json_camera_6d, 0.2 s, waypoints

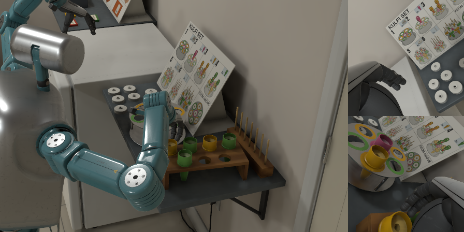R -14 80 1637, -3 85 53, 50 -45 74, 48, tips 15 15 124, 22 78 125, 4 78 125. L -359 -307 1933, -3 85 53, -88 23 -42, 96, tips 15 12 123, 21 -106 124, 4 -106 125. Base. Camera 1055, 3 -85 -53
{"right": {"position": [-0.014, 0.080, 1.637], "rotation": [-0.866, -0.289, 0.408, 0.499, -0.445, 0.744], "gripper": 0.048, "thumb": [0.015, 0.015, 0.124], "index": [0.022, 0.078, 0.125], "middle": [0.004, 0.078, 0.125]}, "left": {"position": [-0.359, -0.307, 1.933], "rotation": [0.476, 0.481, -0.737, -0.879, 0.230, -0.418], "gripper": 0.096, "thumb": [0.015, 0.012, 0.123], "index": [0.021, -0.106, 0.124], "middle": [0.004, -0.106, 0.125]}, "base": [0.000, 0.000, 0.000]}

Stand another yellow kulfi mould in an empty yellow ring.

{"right": {"position": [-0.014, 0.084, 1.640], "rotation": [-0.866, -0.289, 0.408, 0.499, -0.447, 0.743], "gripper": 0.038, "thumb": [0.015, 0.020, 0.124], "index": [0.022, 0.074, 0.125], "middle": [0.004, 0.073, 0.125]}, "left": {"position": [-0.359, -0.307, 1.933], "rotation": [0.476, 0.481, -0.737, -0.879, 0.230, -0.418], "gripper": 0.096, "thumb": [0.015, 0.012, 0.123], "index": [0.021, -0.106, 0.124], "middle": [0.004, -0.106, 0.125]}, "base": [0.000, 0.000, 0.000]}
